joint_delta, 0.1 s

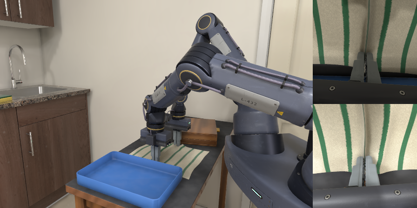R joints 58 27 13 124 -55 24 -51, 268 -428 20, 0 0 -100, 80 -60 0, 2. L joints -42 87 24 55 -43 63 -52, 385 -275 18, -1 0 -100, -80 60 0, 2. Torso joints 522. Base. Camera 481 501 411, -12 -97 -21, -99 12 1

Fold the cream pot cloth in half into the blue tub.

R540429563507593557417501 L494459510508514534497501 B500500500
